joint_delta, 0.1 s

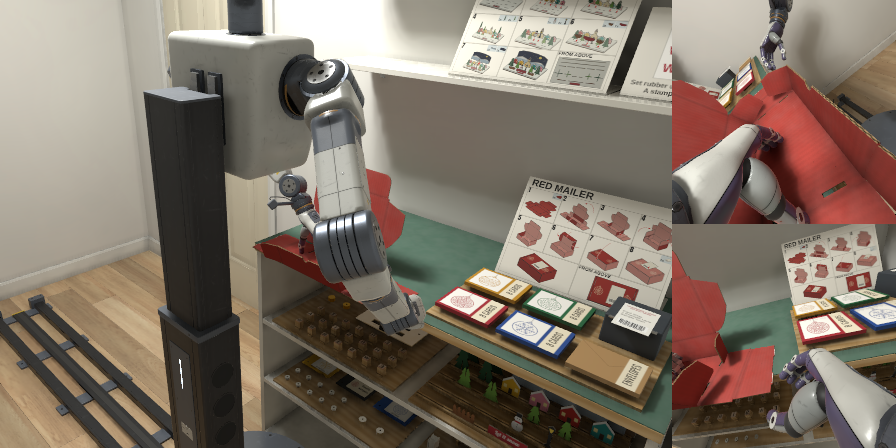R joints -51 40 -4 101 -10 16 94, 239 -287 892, 25 71 -66, 94 -33 0, 47, tips 15 17 125, 20 78 126, 4 79 125, -13 79 121, -27 80 109. L joints 56 39 -114 98 -108 17 149, 344 71 875, 1 -3 -100, 0 100 -3, 96, tips 15 11 122, 21 -105 124, 4 -106 125, -13 -107 122, -28 -104 102. Torso joints 924. Base. Camera -675 -896 1590, 69 60 -40, 67 -74 4

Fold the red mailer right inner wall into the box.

R494481514488480518516496t500500500i500499500m500499500r500500500l500500500 L497492493482508505495491t501495501i500499500m500512503 T499 B500500500
